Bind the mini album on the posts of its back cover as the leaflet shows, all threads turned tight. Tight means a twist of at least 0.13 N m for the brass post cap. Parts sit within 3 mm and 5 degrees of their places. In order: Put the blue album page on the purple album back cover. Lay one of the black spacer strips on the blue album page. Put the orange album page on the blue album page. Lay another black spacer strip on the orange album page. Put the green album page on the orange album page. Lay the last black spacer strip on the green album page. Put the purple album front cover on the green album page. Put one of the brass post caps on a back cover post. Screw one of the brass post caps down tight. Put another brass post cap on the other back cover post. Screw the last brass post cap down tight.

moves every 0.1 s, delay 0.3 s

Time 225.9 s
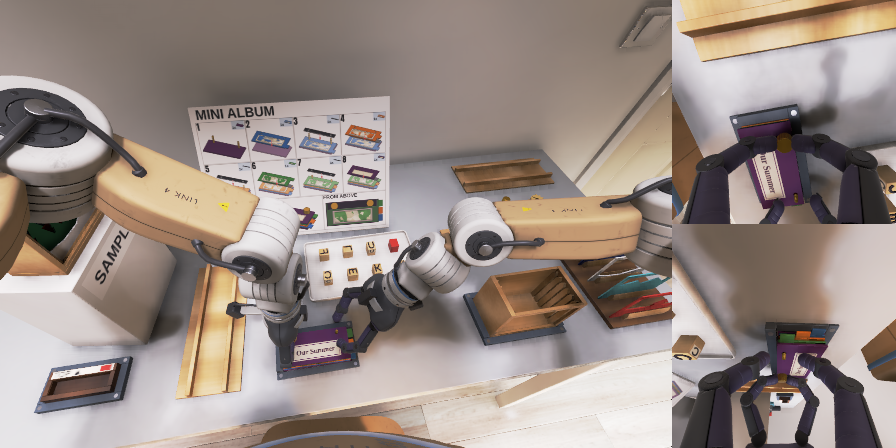C550 R506642304443581490516499401032t500476646i500524647e596564301 L483646300499600500501501600012t500515629i500486630e442541301

L499499499500510500500
hold
hold
L500499499500502500500
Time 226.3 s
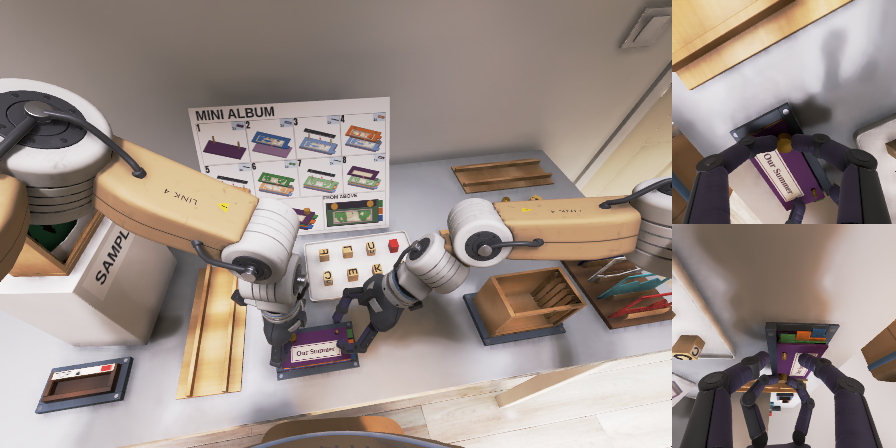C550 R506643304443581490516499401032t500476646i500524647e596564301 L483647300499600500530500596012t500515630i500486630e442541301

Ri500504502 L500499498500510500500
L501498498500519500500
L501499498500524500500e500502500
L501499498500523500500
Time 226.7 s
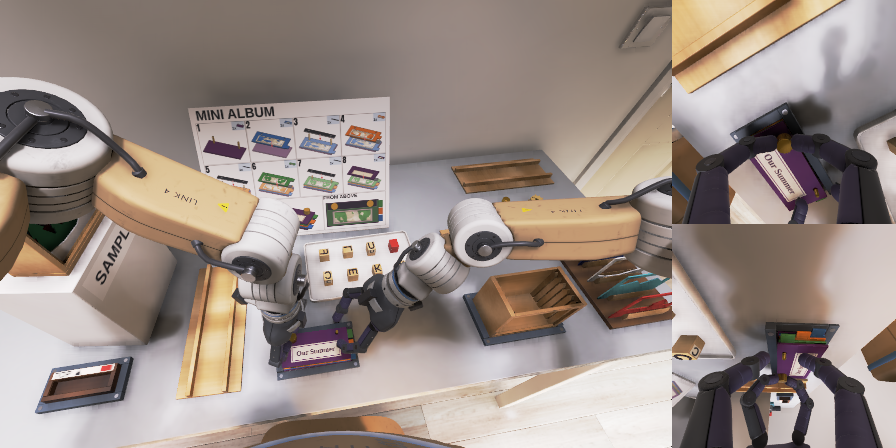C550 R506643304443581490516499401032t500476646i500524647e596564301 L483647300499600500533500595012t500515630i500486630e442541301

L500498498500515500500
hold
hold
Ri500503502
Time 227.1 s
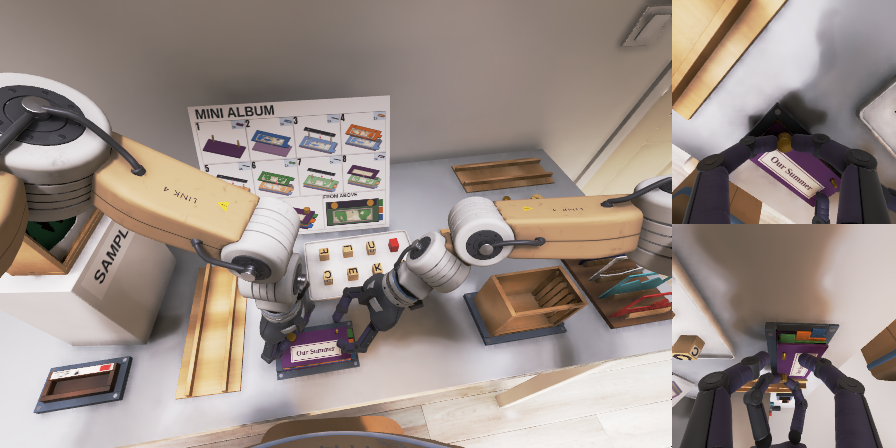C550 R506642304443581490516499401032t500476646i500524646e596563301 L483646300499600500560500580011t500515630i500487630e442540301

L501498499501501499500
L501498499501510499500
L501498499500519500500
L501498498500523500500e499503500
L500498499500523500500
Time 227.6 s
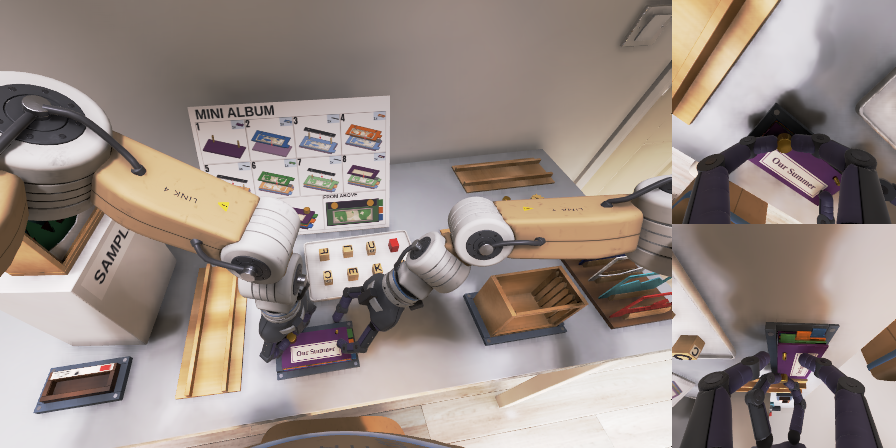C550 R506642303443581490516499401032t500476646i500525646e596564301 L483646300500600500562500578011t500514630i500487630e443540301

Ri500503502 L499498499500515500500
hold
Li500525482
Ri500503502
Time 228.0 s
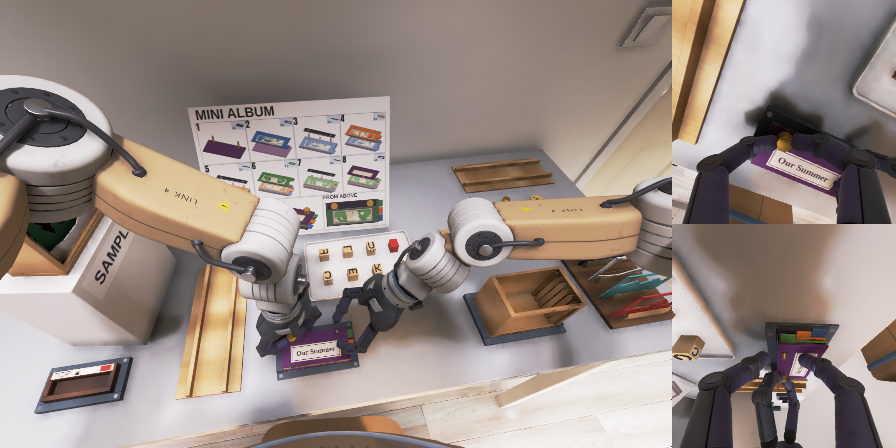C550 R506642303443581490516499401032t500476646i500524646e596564301 L483646300500600500582500558012t500515630i500486631e442541301

hold
hold
L499498499501506500500
L499498499501515500500
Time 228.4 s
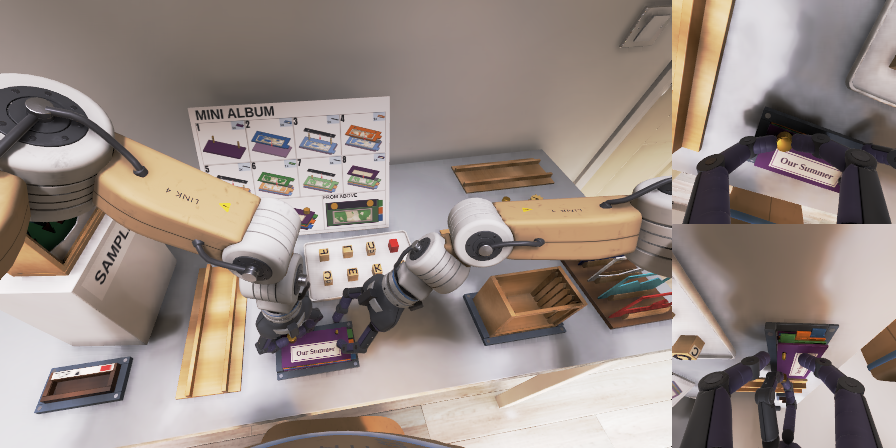C550 R506642303443581490516499401032t500476646i500524646e596564301 L483646300499600500585501553012t500515630i500487631e443540301

L499498499500522499500e498501501
L499498499500524499500e495506501
L499498499500519500500
L499499499500510500500
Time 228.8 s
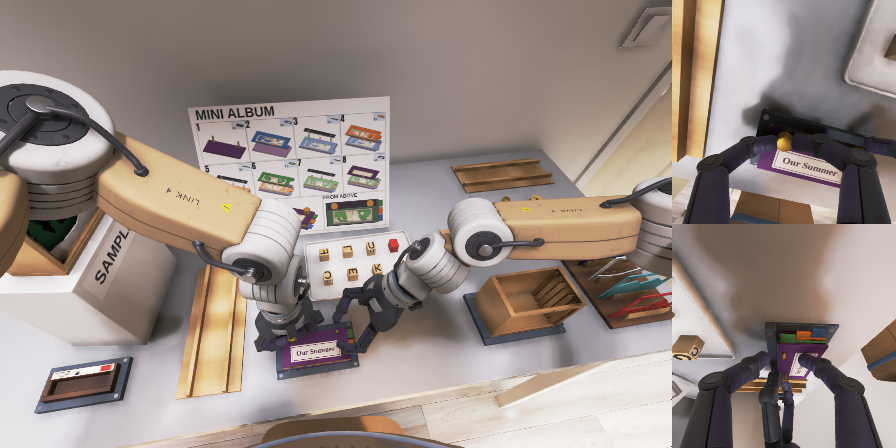C550 R506642303443581490516499401032t500476646i500524646e596564301 L483646300499600500591500542012t500515630i500487631e443540301

Ri500502502 L499499498500504500500
L499499499500500500500
hold
hold
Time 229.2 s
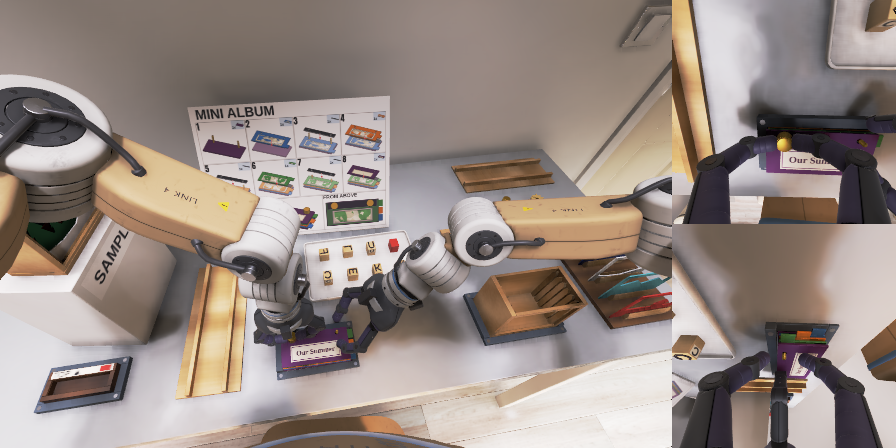C550 R506642304443581490516499401032t500476646i500524647e596564301 L483646300500600500598500522012t500515630i500486631e442541301

hold
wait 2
L499499499500506500500
L499499498500516500500
L499499498500523500500e500500500
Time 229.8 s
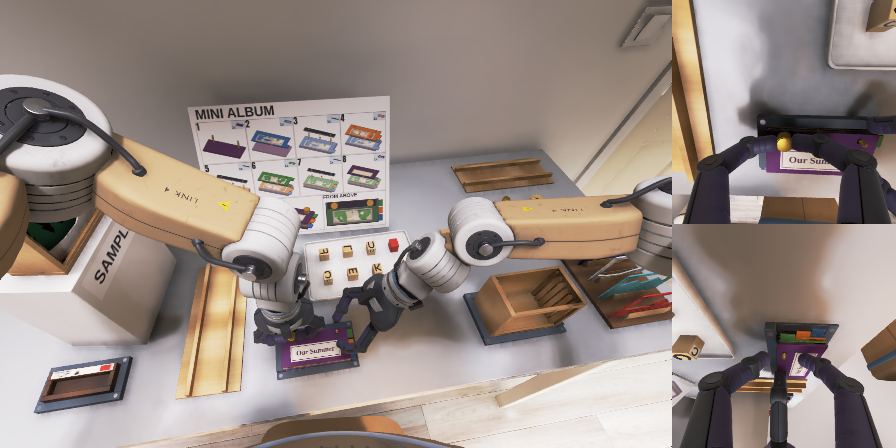C550 R506642303443581490516499401032t500476646i500524647e596564301 L483646300499600500598501522012t500515630i500486631e442540301

L498499497500525500500e495503500
L498499498500519499500
hold
hold
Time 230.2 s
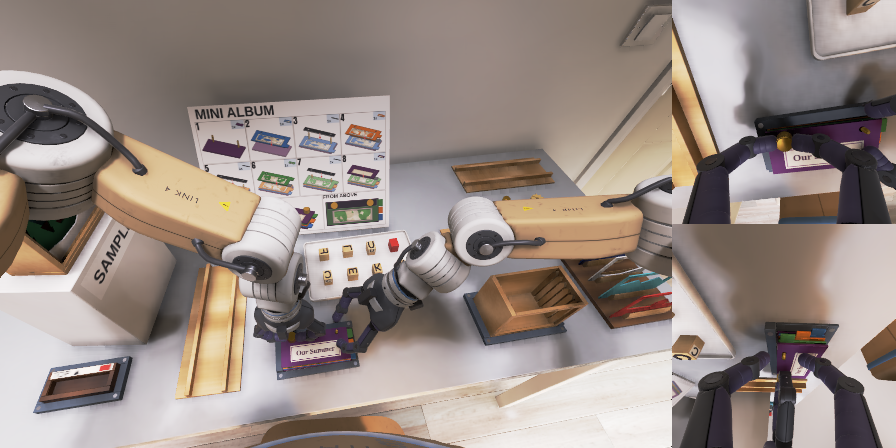C550 R506642303443581490516499401032t500476646i500524647e596563301 L483646300499600500600501500012t500515630i500486630e443540301

hold
L499499500500507500500
L499499500500516500500
L499498500500522500500e500499500
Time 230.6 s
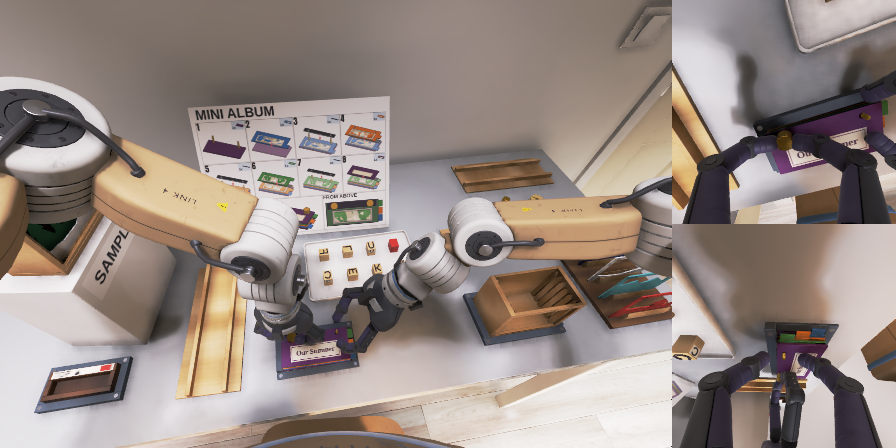C550 R506642304443581490516499401032t500476646i500524647e596564301 L483646300500600500599500488012t500515630i500487630e442541301

L499498500500524500500e497502500
L500498501500519500500
R500504499
L499499499500499500500
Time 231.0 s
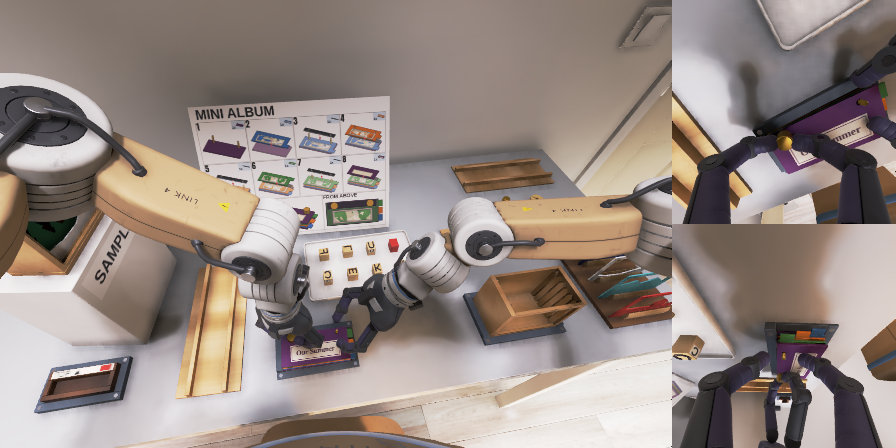C550 R506642304443581490516499401032t500476646i500524647e596564302 L483646300499600500594501466011t500515630i500487630e442540301

hold
hold
hold
Ri500503501
